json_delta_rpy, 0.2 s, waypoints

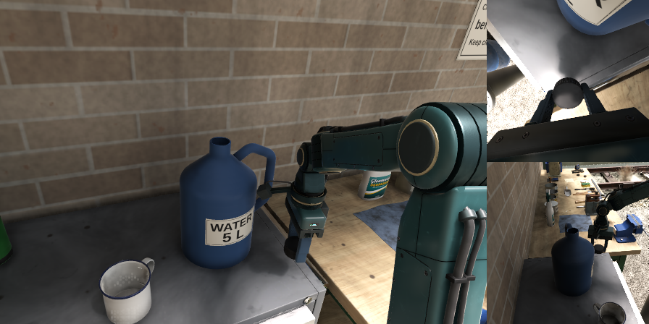R 361 -108 72, 0 0 -100, 96 -29 0, 50. Camera -43 244 548, 78 -40 -47, -42 -91 7

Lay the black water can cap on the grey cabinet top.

{"arm": {"position": {"x": -10.8, "y": 11.5, "z": -35.0}, "rotation": {"roll": 0.0, "pitch": 0.0, "yaw": -6.5}, "grip": 0.37}}
